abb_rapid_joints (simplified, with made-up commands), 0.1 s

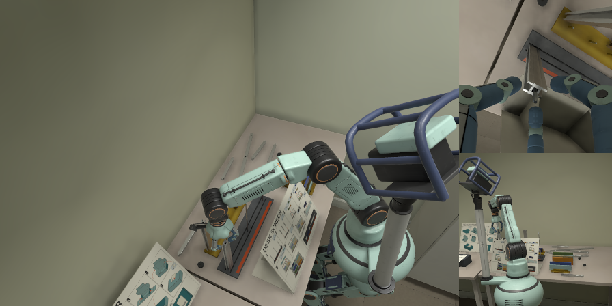R joints -30 23 76 -7 73 132, 471 255 264, 0 -3 -100, -17 -98 3, 38, tips 0 -26 147, 24 14 147, -23 14 147. Torso joints 224. Base. Camera 229 728 1266, 24 -65 -72, -96 -27 -8
MoveAbsJ [-29.8,23.3,76.0,-6.9,73.1,131.5], v10, fine, tool0;
g_MoveTo 38.1;
Set_thumb [0.0,-26.5,146.8];
Set_index [23.8,13.8,146.7];
Set_middle [-23.5,13.8,146.8];
Set_torso [224.4];
Set_base [0.0,0.0,0.0];

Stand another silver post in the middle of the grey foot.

MoveAbsJ [-26.5,25.8,66.9,-5.8,79.5,124.9], v400, fine, tool0;
g_MoveTo 37.8;
Set_thumb [0.0,-26.4,146.8];
Set_index [23.7,13.8,146.8];
Set_middle [-23.1,13.7,146.7];
Set_base [-0.2,0.3,0.0];
